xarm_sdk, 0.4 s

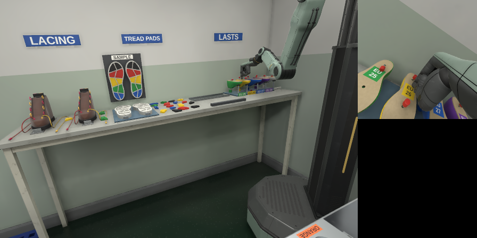R 393 -564 946, 26 -11 -96, 66 -71 25, 0, tips 27 53 96, 23 56 148, 8 52 90, -13 49 80. Base. Camera 292 1085 1111, 38 -87 -31, -92 -38 -7
arm.set_servo_cartesian([393.4, -564.0, 946.3, 165.1, -6.3, 44.6])
arm.set_gripper_position(0)
arm.move_thumb(27.3, 52.6, 96.5)
arm.move_index(23.4, 56.4, 148.5)
arm.move_middle(7.6, 52.2, 89.7)
arm.move_ring(-13.2, 48.6, 80.1)
base.move(0.0, 0.0, 0.0)

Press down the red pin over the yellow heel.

arm.set_servo_cartesian([392.5, -560.4, 913.0, 167.6, -6.2, 44.4])
arm.move_thumb(27.2, 53.3, 96.9)
arm.move_index(22.9, 59.3, 149.5)
arm.move_middle(7.6, 52.0, 89.8)
arm.move_ring(-13.2, 48.3, 80.2)
base.move(0.1, 0.0, 0.0)
